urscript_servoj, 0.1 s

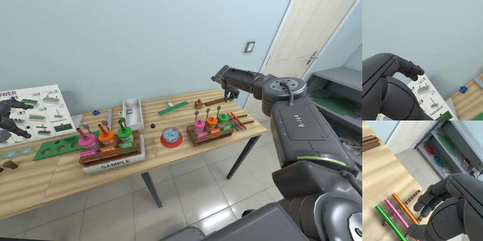R joints 99 44 -118 49 72 -78 90, 622 -518 184, -3 0 -100, 16 -99 0, 18, tips 13 24 105, 20 54 105, 5 55 105, -8 34 56, -18 33 50. L joints 76 81 -61 125 45 -56 56, 544 320 348, 52 0 -85, -85 0 -52, 81, tips 13 8 104, 20 -87 105, 5 -87 106, -9 -34 55, -18 -33 50. Torso joints 774. Base. Head -20 43. Camera 132 -29 599, 68 -25 -68, -35 -94 0
servoj([1.7359, 0.7623, -2.0596, 0.8507, 1.2543, -1.3608, 1.5665]) # right
rq_move(198) # right
set_thumb([0.013, 0.024, 0.105]) # right
set_index([0.020, 0.054, 0.105]) # right
set_middle([0.005, 0.055, 0.105]) # right
set_ring([-0.008, 0.034, 0.056]) # right
set_little([-0.018, 0.033, 0.050]) # right
servoj([1.3219, 1.4147, -1.0708, 2.1857, 0.7779, -0.9721, 0.9688]) # left
rq_move(0) # left
set_thumb([0.013, 0.008, 0.104]) # left
set_index([0.020, -0.087, 0.105]) # left
set_middle([0.005, -0.087, 0.106]) # left
set_ring([-0.009, -0.034, 0.055]) # left
set_little([-0.018, -0.033, 0.050]) # left
set_torso([0.774])
set_base([0.000, 0.000, 0.0000])
set_head([-0.3523, 0.7501])

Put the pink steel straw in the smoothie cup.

servoj([1.6904, 0.8661, -2.1105, 0.9694, 1.2362, -1.3348, 1.7341]) # right
rq_move(197) # right
servoj([1.3220, 1.4135, -1.0709, 2.1844, 0.7778, -0.9727, 0.9682]) # left
set_index([0.020, -0.086, 0.105]) # left
set_ring([-0.009, -0.034, 0.054]) # left
set_little([-0.017, -0.033, 0.050]) # left
set_base([0.000, 0.000, 0.0001])
set_head([-0.3494, 0.7501])
